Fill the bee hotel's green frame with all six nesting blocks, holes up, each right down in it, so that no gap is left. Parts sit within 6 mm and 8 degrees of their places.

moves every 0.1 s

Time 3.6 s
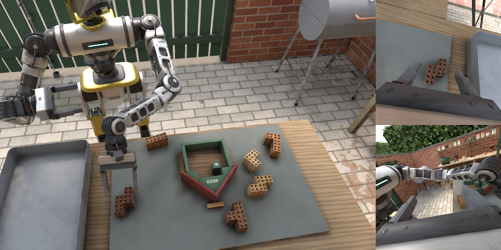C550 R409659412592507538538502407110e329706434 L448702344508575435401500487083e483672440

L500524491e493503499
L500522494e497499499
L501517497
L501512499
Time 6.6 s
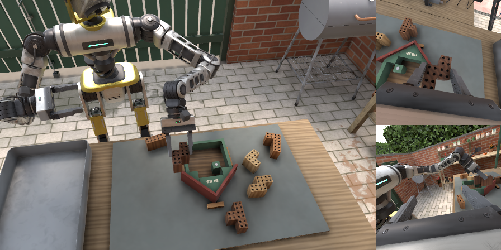C550 R409659412592507538538502407110e329706434 L499687374510576435401500485058e523668469

L543507527
L531512519
L518516511
L507514504
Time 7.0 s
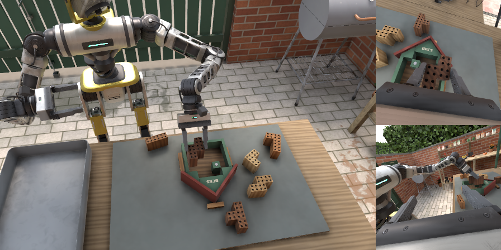C550 R409659412592507538538502407110e329706434 L510692381510576435401500484058e529668482

L502510501
hold
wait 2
L500500500
hold
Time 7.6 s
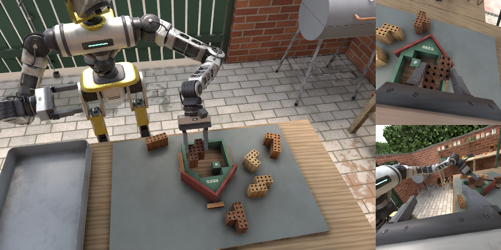C550 R409659412592507538538502407110e329706434 L510694382510576435401500484058e529669483

L500502500
L500503500
L500506500
L500509500
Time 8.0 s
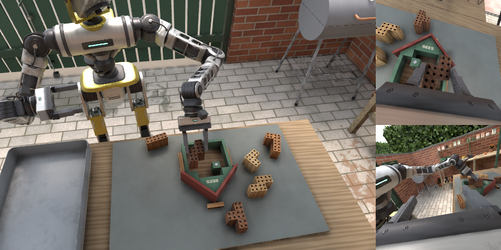C550 R409659412592507538538502407110e329706434 L511695382510576435401500484058e529669483

L499514500
L499518500
L500521500
L500522500
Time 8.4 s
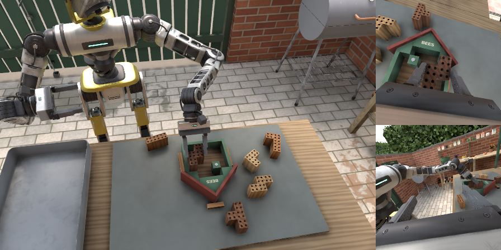C550 R409659412592507538538502407110e329706434 L510703381510576435401500484058e528672484

L500519500
L500516500
L500510500
L500506500
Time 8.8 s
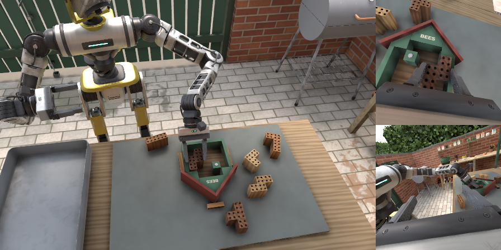C550 R409659412592507538538502407110e329706434 L510710381510576435401500484058e528675485

hold
hold
L500500500500500500514
hold
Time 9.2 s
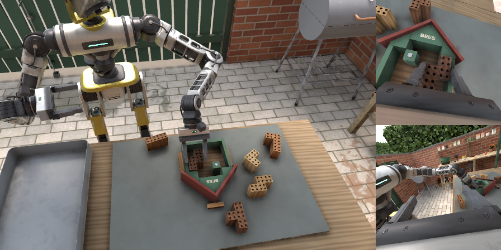C550 R409659412592507538538502407110e329706434 L510711381510575435401500484061e528675485

hold
hold
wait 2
L500489501
L500476501
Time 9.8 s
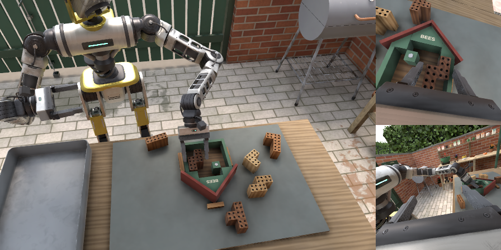C550 R409659412592507538538502407110e329706434 L510709381510576435401500484072e528674485

L500462500
L500459500
L500472500
hold
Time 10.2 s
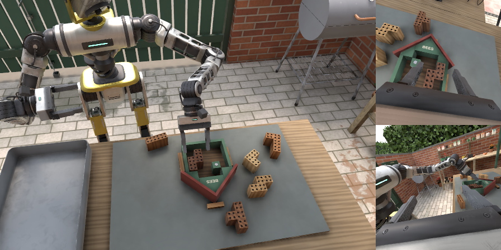C550 R409659412592507538538502407110e329706434 L510694382510575435401500484072e529669483

L500500499
hold
L500499500
R500495500e500495500 L500495500e501492501
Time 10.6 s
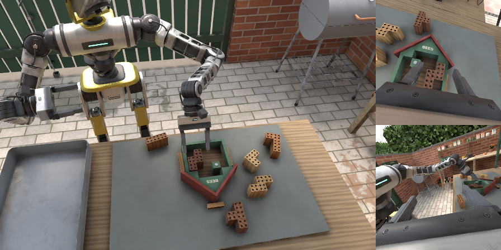C550 R409659412592507538538502407110e329706434 L510694381510576435401500484072e529669483

R500488500e500488500 L500488500e501485501
R500483500e500483500 L500483500e501481500
R500484500e500484500 L500484500e500483500
R500490500e500489500 L500490500e500490500
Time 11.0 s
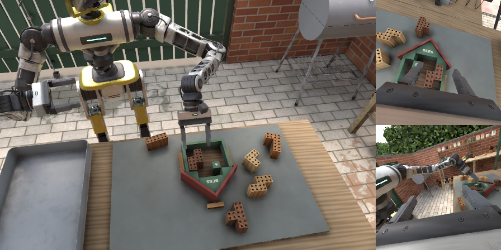C550 R409652412592507538538502407110e329700434 L510688381510575435401500484072e529662483

hold
hold
hold
hold
B500500502
